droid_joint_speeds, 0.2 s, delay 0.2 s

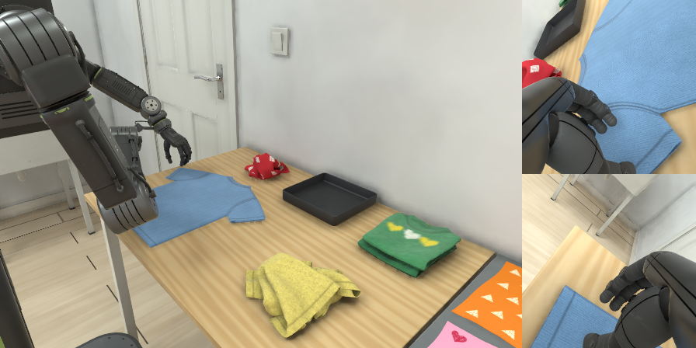R joints 15 9 -68 107 26 -67 -13, 265 135 818, 0 -1 -100, 12 99 -1, 32, tips 13 16 104, 17 61 105, 3 61 105, -10 62 102, -23 64 92. L joints 66 52 -105 84 115 -27 -57, 494 218 812, 0 0 -100, -41 91 0, 38, tips 13 -14 104, 18 -64 105, 3 -65 105, -10 -67 102, -23 -68 92. Torso joints 790. Base. Camera -44 -885 1311, 58 70 -42, 77 -64 -1

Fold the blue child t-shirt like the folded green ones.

[0.09, -0.09, -0.09, -0.31, 0.19, 0.15, -0.28, 0.62, 0.000, -0.013, -0.001, 0.000, 0.014, -0.002, 0.000, 0.009, 0.000, 0.000, 0.000, 0.000, 0.000, 0.000, 0.000, -0.20, -0.15, 0.21, -0.32, 0.19, -0.25, -0.48, 0.50, 0.000, 0.000, 0.000, 0.000, 0.000, 0.000, 0.000, 0.000, 0.000, 0.000, 0.000, 0.000, 0.000, 0.000, 0.000, 0.000, 0.000, 0.000, 0.00]
